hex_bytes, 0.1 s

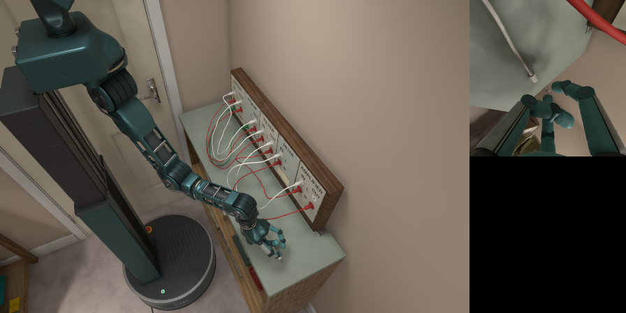R 132 960 373, 70 64 -33, 58 -77 -27, 25, tips 0 29 107, 14 8 152, -14 8 152. Base. Camera 1864, -2 77 64, 100 2 0

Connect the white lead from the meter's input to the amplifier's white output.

7FE7CF823800800800D4C800800800800800800800800800800800800
